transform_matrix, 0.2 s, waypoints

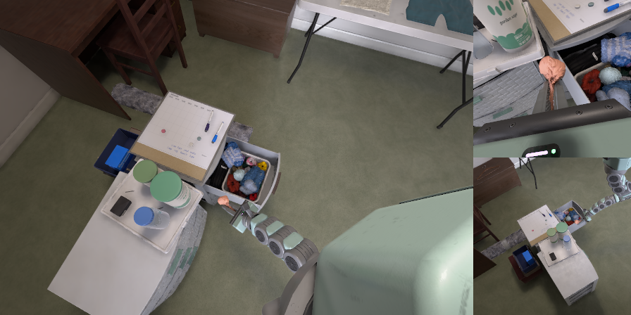R 308 -175 246, 69 -26 -67, -37 -93 -1, 8. Base. Camera 233 -54 1174, 9 -35 -93, -97 -24 0
matrix: 0.622 -0.365 0.693 0.308 -0.253 -0.931 -0.264 -0.175 0.742 -0.011 -0.671 0.246; gripper: 0.008
base: 0.000 0.000 0.000

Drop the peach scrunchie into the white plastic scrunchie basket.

matrix: 0.575 -0.543 0.612 0.271 -0.372 -0.840 -0.396 -0.277 0.729 0.000 -0.685 0.244; gripper: 0.004
